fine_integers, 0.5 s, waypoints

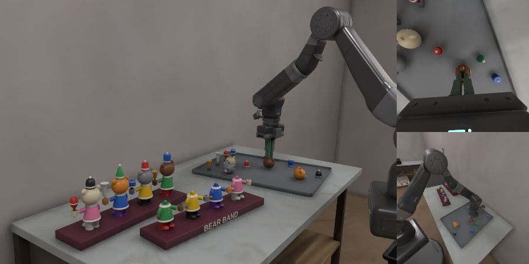R 537 -272 63, 0 0 -100, -51 -86 0, 5. Base. Camera 254 1192 458, 37 -91 -21, -93 -38 2
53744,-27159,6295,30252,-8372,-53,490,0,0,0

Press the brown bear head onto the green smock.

56118,-13411,10918,28939,-12171,-16,0,-10,-7,-2
